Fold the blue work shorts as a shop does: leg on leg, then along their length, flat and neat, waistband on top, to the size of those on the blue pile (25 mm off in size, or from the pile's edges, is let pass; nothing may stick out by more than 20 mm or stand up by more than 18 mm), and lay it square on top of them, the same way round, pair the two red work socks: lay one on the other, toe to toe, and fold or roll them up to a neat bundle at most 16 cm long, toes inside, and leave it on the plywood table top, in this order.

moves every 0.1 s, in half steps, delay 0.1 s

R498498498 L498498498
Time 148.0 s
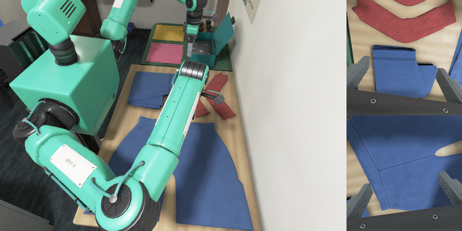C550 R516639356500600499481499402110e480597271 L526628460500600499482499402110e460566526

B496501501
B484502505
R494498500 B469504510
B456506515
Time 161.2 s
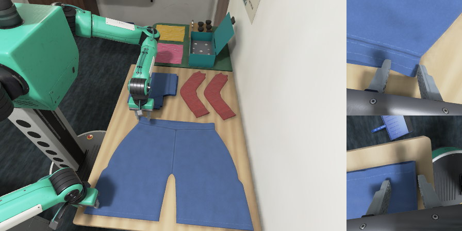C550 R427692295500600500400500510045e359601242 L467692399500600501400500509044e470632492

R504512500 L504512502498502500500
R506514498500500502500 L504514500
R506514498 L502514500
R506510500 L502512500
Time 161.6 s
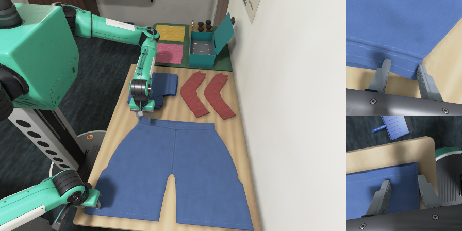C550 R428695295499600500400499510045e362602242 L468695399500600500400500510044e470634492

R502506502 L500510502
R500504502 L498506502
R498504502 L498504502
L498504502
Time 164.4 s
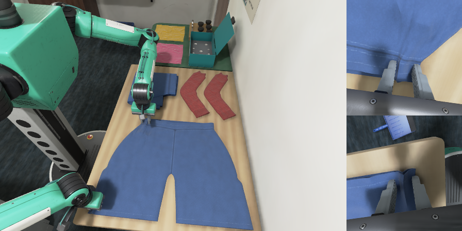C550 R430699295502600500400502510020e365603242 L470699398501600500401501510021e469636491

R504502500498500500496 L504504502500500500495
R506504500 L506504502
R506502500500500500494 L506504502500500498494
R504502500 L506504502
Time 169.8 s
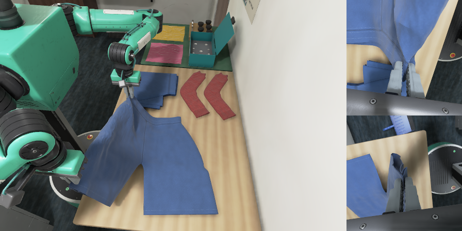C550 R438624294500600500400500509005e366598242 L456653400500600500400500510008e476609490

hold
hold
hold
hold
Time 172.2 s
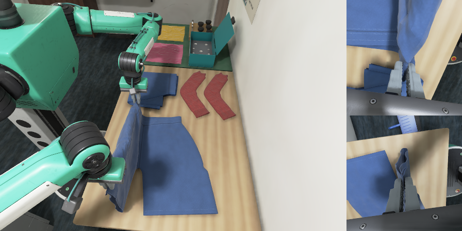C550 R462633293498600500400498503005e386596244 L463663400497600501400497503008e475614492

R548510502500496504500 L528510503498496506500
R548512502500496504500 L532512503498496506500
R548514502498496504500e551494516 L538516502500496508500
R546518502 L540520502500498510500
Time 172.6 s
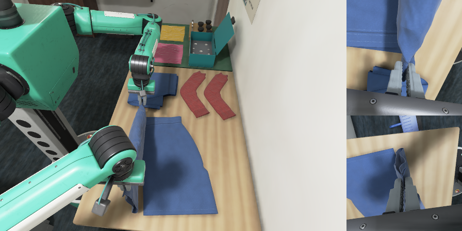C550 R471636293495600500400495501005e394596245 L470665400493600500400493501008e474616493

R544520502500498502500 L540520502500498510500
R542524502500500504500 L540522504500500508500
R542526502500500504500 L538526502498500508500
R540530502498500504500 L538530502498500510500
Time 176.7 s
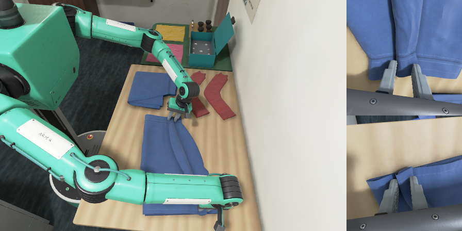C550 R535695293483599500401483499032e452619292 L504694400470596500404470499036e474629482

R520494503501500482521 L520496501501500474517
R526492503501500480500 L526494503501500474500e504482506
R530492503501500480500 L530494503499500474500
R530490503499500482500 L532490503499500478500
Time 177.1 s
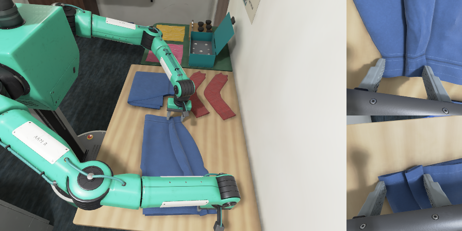C550 R539695294495600500400495499062e450619289 L508694400487599500401487499062e474627484

R530486503499500486500 L530490503501500482500
R528480503500500490500 L532484501501500488500
R528476503500500492500 L530480501
R522470505500496496500 L526472501500496498500
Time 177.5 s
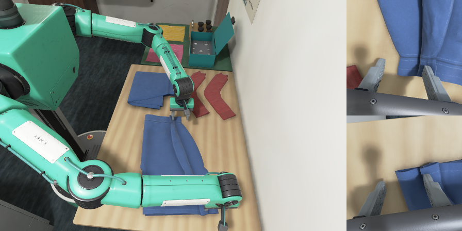C550 R547692294505600500400505499062e452618291 L516691400500600500400500499062e475623483

R518464507500492498500 L520466499498492500500
R510456510498486502500 L512458495498486500500
R503452512498482504500 L504454494500482500500
R494450510498482506500 L498452492500482500500
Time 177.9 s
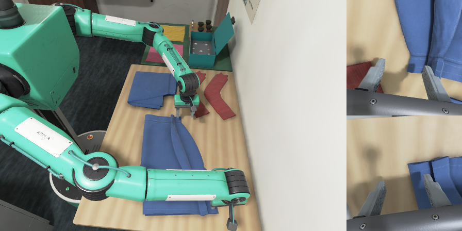C550 R551686295506600500400506493062e454615295 L520685399500600500400500493062e476621482

R488454511500482508500 L494456492500482500500
R488464511500484508500 L494466494500486500500
R490474508500488506500 L494474494500490500500e504486492
R492486504 L496486498500494500500e504488492
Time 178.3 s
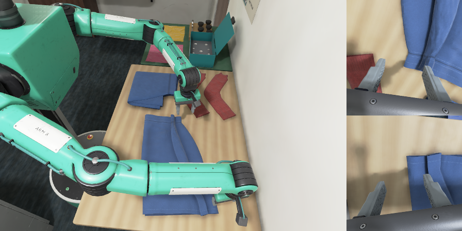C550 R550677296501600500402501481062e456611296 L519677398500600500402500481062e476618481

hold
hold
hold
hold
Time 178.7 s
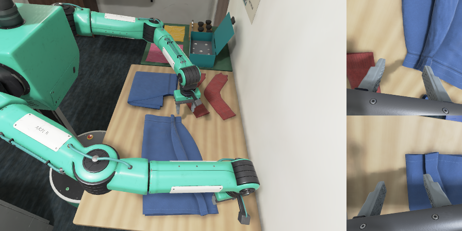C550 R549676297500600500402500478062e456610296 L519675397500600500402500478062e477616481

hold
R494498502
R492496502
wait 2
R496498504
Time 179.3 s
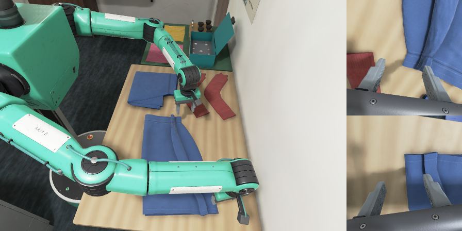C550 R549676297500600500402500478062e455610295 L519675397500600500402500478062e477616481

hold
L496498500500498500500
R492496502498504500500 L494498500500496500500
R486496507498510500504 L492498498500492500504
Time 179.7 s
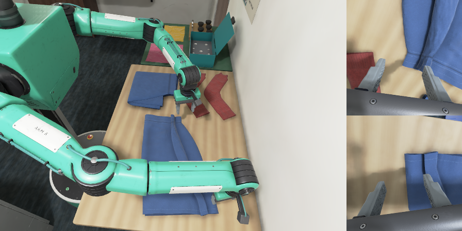C550 R549676297500600500402500478062e455610295 L519675397500600500402500478062e477616481

R482496509500516500500 L488498497500486500500
R476498511500522498504 L484498493500478500505
R471500513500528500500 L480500491500474500500
R469500513500534500504 L477502489500470500504
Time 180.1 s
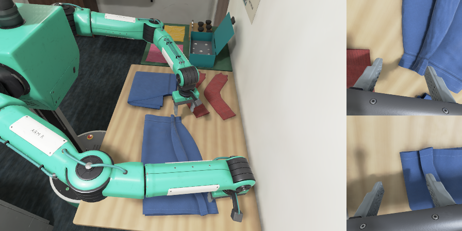C550 R546676298500600499401500489070e453610291 L517675396500600500405500468071e477617481

R469500515500536500500 L477504489500468500500
R467502518500534500505 L477504489500468498505
R467504516500534500500e487498481 L477506489500468498500
R469504515502534500505 L478506491500468500505
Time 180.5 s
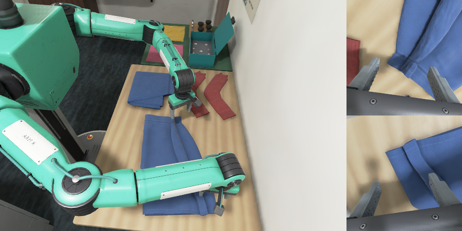C550 R540676301500600499401500514079e448610284 L513676394500600500415500448080e476619480

R469504515502536500500 L478508491500468500500
R469504515500536500504 L478508491498468500505
R469506513500534500500 L478508491498468500500
R469506513500534500505 L480508493500466500505e500506492
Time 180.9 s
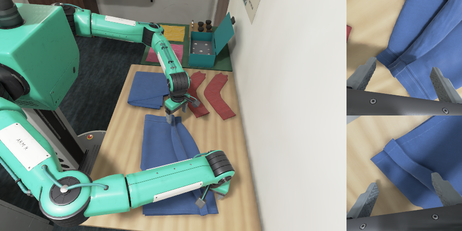C550 R533678304500600499409500542088e443610277 L508678391500600500432500427090e476622479

R469506513500534500500 L480508493500468500500
R469506513500536500504 L480508491500468500503
R469508513500536500500 L478510491500468500500
R467508514500534500504 L478510493500468500504
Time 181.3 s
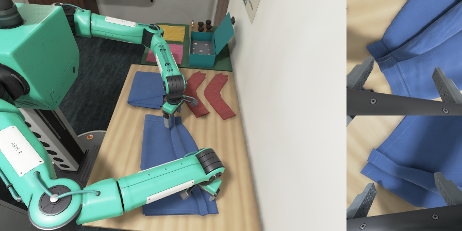C550 R527680306500600500421500561097e441610274 L504680389500600500449500414098e476623478

R466508512500534500500 L478510493500468500500
R467510514500534502504 L480512493500468500504
R469514513500534502500 L480516493500468500500
R468520511500534500504 L482520495498468500503
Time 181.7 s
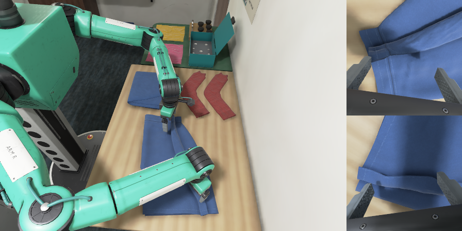C550 R521682309500600500439500579105e437611271 L500683387500600501470501404106e475626477

R472524509500534500500 L484522495498468500500
R476528509500530500500 L486526497500472500500
R482532507500524500500 L488532497500478500500e496516492
R488532505500518500500 L492532498500484500500
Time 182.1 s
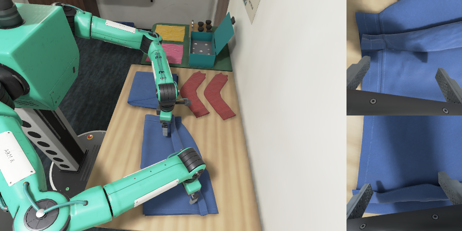C550 R516688311499600500459500591109e435613269 L497688386500600500493500400109e474631476

R494526502500512500500 L496528500500490500500
R496516502 L498518502
R496508502
L498498502
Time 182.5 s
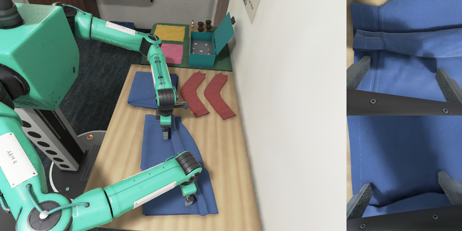C550 R514694311499600500468500595109e434616269 L496694385500600501501501400109e473634475

hold
R498496502
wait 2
R500496502
hold
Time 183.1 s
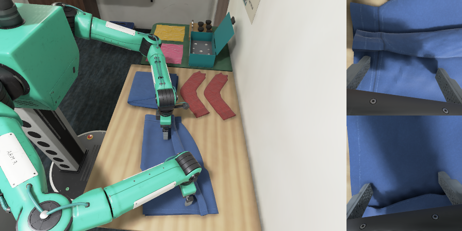C550 R514694311499600500468500595109e434616269 L496694385500600501501501400109e473634475

R500496502
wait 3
R498498502
R498500502 L498500502
hold
R498500500 L498500502
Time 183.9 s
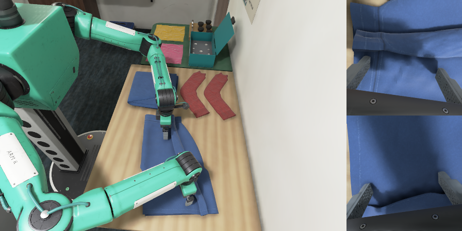C550 R514694311499600500468500595109e434616269 L496694385500600501501501400109e473634475

R498500502 L498500502
R498500502 L498502502
R498500502
hold
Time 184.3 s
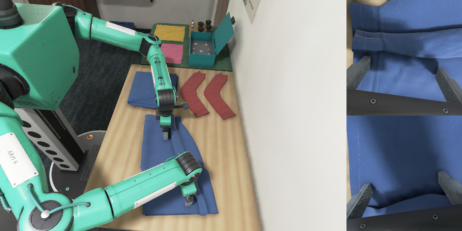C550 R514695311499600500468500595109e434617269 L496695385500600501501501400109e473634475

R498500502 L498500500
R498500502
R498500502 L498502502
R498500502
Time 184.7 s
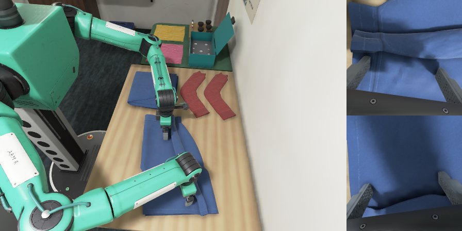C550 R514695311499600500468500595109e434617269 L496695385500600501501501400109e473634475

R498500502 L498500502
R498500502 L498500502
hold
hold
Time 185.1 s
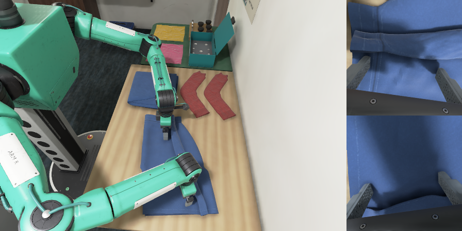C550 R514696311499600500468500595109e434617270 L496695385500600501501501400109e473634475

hold
R502498502 L502500502
R508498502 L506500502
R516500501 L512502501498498500500
R522502501500502498500 L520504501
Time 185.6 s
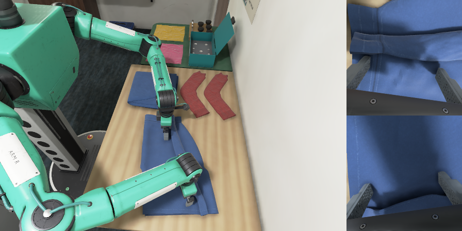C550 R515696311499600500468500595109e435617270 L497696385500600501501501400109e473634475

R528500503 L526504503
R530498501 L528502501
R532498501 L530498503
R532498501 L530498503
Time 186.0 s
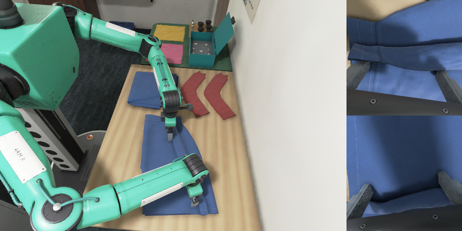C550 R522696311500600500469500595109e439618275 L503697385499600500501500400109e473634473

R532498503 L528498503
R532498503 L528498503
R530498503 L528498503
R526496503 L526498503
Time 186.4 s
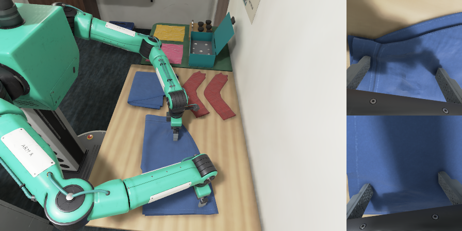C550 R528697311500600500469500595109e443619279 L508697385499600500502500400109e473634472

R518496503 L518498501
R510496502 L510498502
R504498502
L500498502
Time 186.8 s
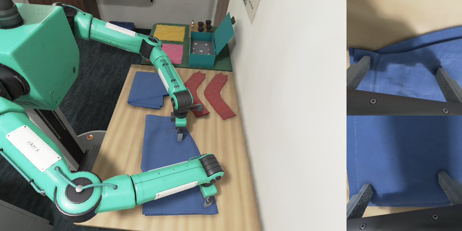C550 R533697311500600500469500595109e446619283 L513697385499600500502500400109e473633470

hold
hold
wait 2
R504496504 L504498502
R512496503 L512498503
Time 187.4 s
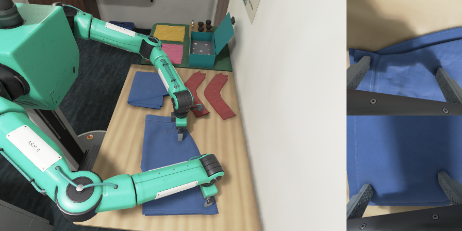C550 R533697311500600500469500595109e446619284 L513697385500600500502500400109e473633470

R524498503 L526496503498502498500
R536498502500498500500 L536498502
R544498504 L542498502
R546496504 L544496502e507486468
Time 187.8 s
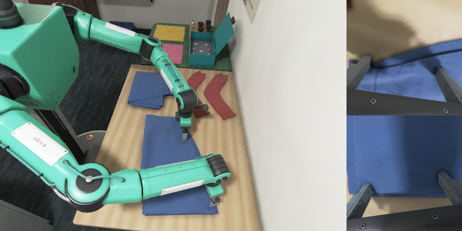C550 R539697311500600500468500595109e450620289 L519697386500600499501499400109e474632468

R538494504 L540492502
R532486505 L534486500
R522474505500502498500 L522472499
R514462507 L514462497
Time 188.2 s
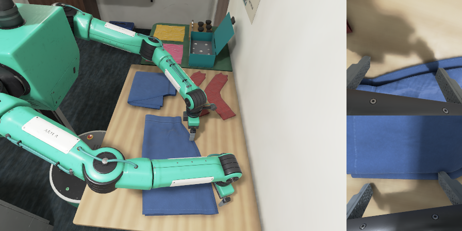C550 R548695312500600501468499595109e456620300 L528695385500600499501499400109e475630463

R504464508498502500500 L506464496
R500472506498502500500 L502474496
R498484504 L500484500
L498494502
